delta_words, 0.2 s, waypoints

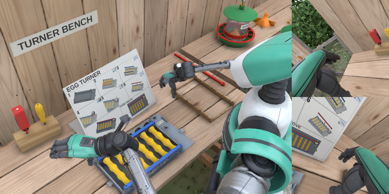R 120 1014 1094, 0 100 1, -54 -1 84, 74, tips 15 2 124, 24 91 125, 6 92 125, -10 40 66, -21 39 60. L -220 802 559, -42 90 8, 88 43 -18, 96, tips 15 12 123, 21 -106 124, 4 -106 125, -13 -107 122, -28 -104 102. Base. Camera 1123, 1 70 72, 100 -1 0

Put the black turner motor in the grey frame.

R right 23 away 50 cw 2 open 1t500500500i501500500m500500500r500500500l500500500 L right 0 tipaway 0 B500500500
